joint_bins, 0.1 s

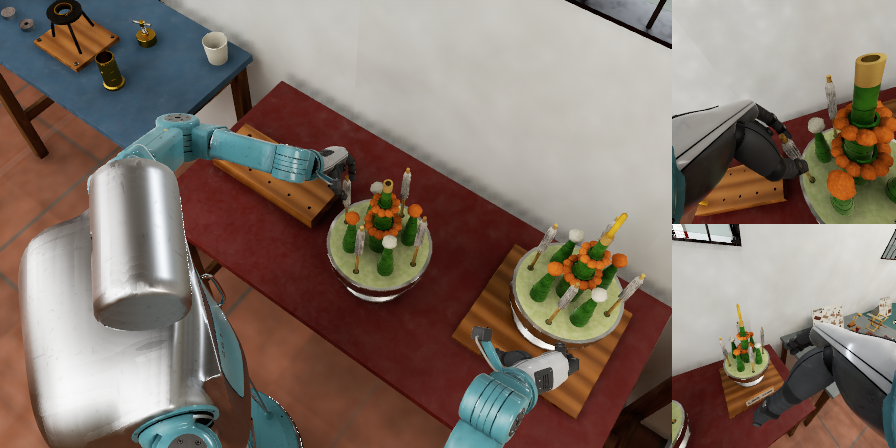R joints 78 52 -49 98 -112 73 -112, 574 -236 552, 17 55 -82, 96 -29 0, 96, tips 15 -12 123, 21 106 124, 4 106 125. L joints 28 51 -34 123 18 -92 97, 473 307 316, 27 -20 -94, -65 -76 -3, 23, tips 21 -16 125, 21 -68 125, 5 -40 64. Torso joints 439. Camera 165 -466 1533, 18 48 -86, 94 -33 1

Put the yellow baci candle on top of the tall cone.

128 128 128 128 128 128 128 255 128 128 128 128 128 128 128 128 128 128 128 128 128 128 128 128 74 128 128 128 128 127 128 128 128 128 128
